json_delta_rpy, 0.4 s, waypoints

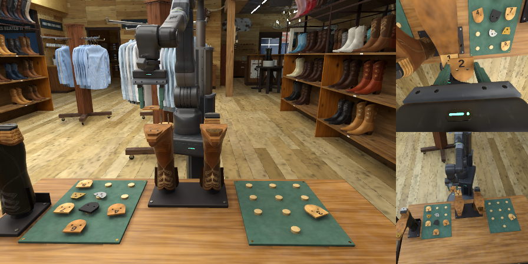R 447 8 1041, 1 -1 -100, 27 -96 1, 57. Base. Camera 1266 435 1209, -92 -29 -28, -30 95 -1

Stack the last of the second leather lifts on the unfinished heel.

{"arm": {"position": {"x": -18.8, "y": 37.3, "z": -7.5}, "rotation": {"roll": 0.3, "pitch": 0.3, "yaw": 0.0}, "grip": 0.42}, "base": {"forward": -0.1, "left": 0.0, "turn_left": 0.0}}
